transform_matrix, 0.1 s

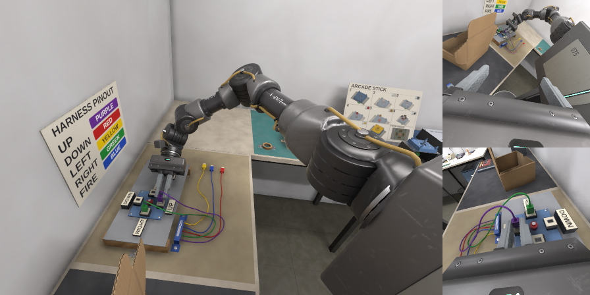R 318 -574 905, 46 76 -47, 86 -52 0, 15. L 344 79 1181, -23 -87 -44, -95 10 30, 110. Base. Camera 390 -134 1418, -42 -69 -60, -89 45 10
right matrix: 0.243 0.856 0.456 0.318 0.398 -0.517 0.758 -0.574 0.885 -0.003 -0.466 0.905; gripper: 0.015
left matrix: 0.216 -0.948 -0.235 0.344 -0.488 0.103 -0.867 0.079 0.846 0.302 -0.440 1.181; gripper: 0.110
base: 0.000 0.000 0.000

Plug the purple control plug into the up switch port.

right matrix: 0.245 0.855 0.456 0.318 0.400 -0.518 0.756 -0.574 0.883 -0.003 -0.469 0.896; gripper: 0.000
left matrix: 0.216 -0.948 -0.234 0.344 -0.487 0.103 -0.867 0.079 0.846 0.302 -0.440 1.181
